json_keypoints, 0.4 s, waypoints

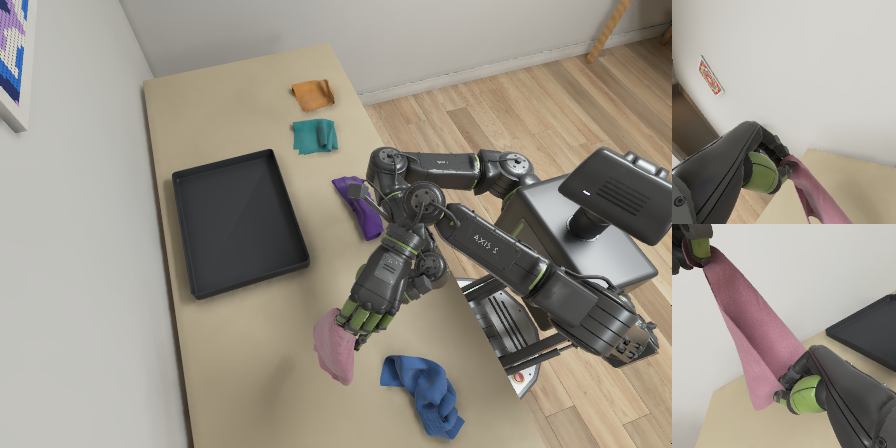R 557 48 986, 56 66 -50, 78 -63 6, 0, tips 14 39 125, 20 51 126, 4 49 125, -13 47 122, -27 49 110. L 580 51 1181, 46 15 -88, -56 -72 -41, 0, tips 15 -43 122, 21 -56 125, 4 -54 124, -12 -51 121, -28 -53 110. Base. Camera 669 256 1835, -17 -49 -85, -95 32 0
{"right": {"points": [489.7, -30.4, 1046.0, 549.7, 54.5, 985.2, 565.2, 42.0, 986.3], "thumb": [14.2, 38.7, 125.3], "index": [20.4, 50.9, 125.8], "middle": [4.1, 49.0, 125.0], "ring": [-12.7, 47.3, 122.0], "little": [-27.4, 49.2, 109.6]}, "left": {"points": [524.7, 33.6, 1286.4, 574.2, 44.1, 1177.1, 585.4, 58.4, 1185.4], "thumb": [14.5, -43.2, 122.0], "index": [20.7, -56.1, 125.2], "middle": [3.9, -54.3, 123.7], "ring": [-12.5, -50.9, 121.5], "little": [-28.0, -53.4, 109.5]}, "base": [0.0, 0.0, 0.000]}

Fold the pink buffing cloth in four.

{"right": {"points": [469.6, -56.3, 1058.3, 521.8, 29.9, 992.4, 538.4, 18.3, 993.4], "thumb": [16.9, 59.7, 117.5], "index": [19.5, 38.2, 121.3], "middle": [4.8, 45.4, 123.5], "little": [-27.4, 49.9, 109.5]}, "left": {"points": [530.7, 55.9, 1285.8, 579.2, 58.8, 1175.6, 592.2, 71.8, 1183.5], "thumb": [17.1, -53.0, 118.1], "index": [20.2, -47.6, 122.1], "middle": [4.0, -52.7, 123.1], "ring": [-12.5, -51.3, 121.5]}, "base": [0.0, -0.2, 0.000]}
